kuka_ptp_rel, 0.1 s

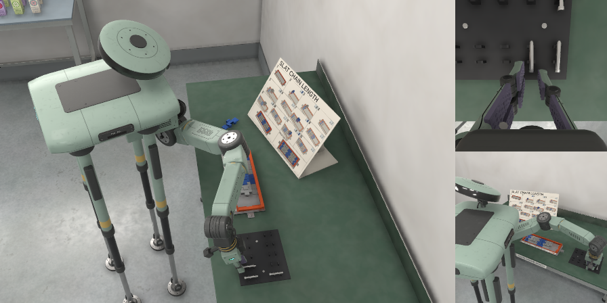R joints 62 112 97 67 83 98 70, 215 -634 914, 26 -8 -96, -30 -95 0, 20. Torso joints 573. Base. Camera -173 -1364 2349, 29 62 -73, 90 -43 -1

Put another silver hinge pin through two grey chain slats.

PTP_REL {A1 -0.05, A2 -0.03, A3 0.02, A4 -0.01, A5 0.04, A6 -0.05, A7 0.05}
GRIP(16.8)
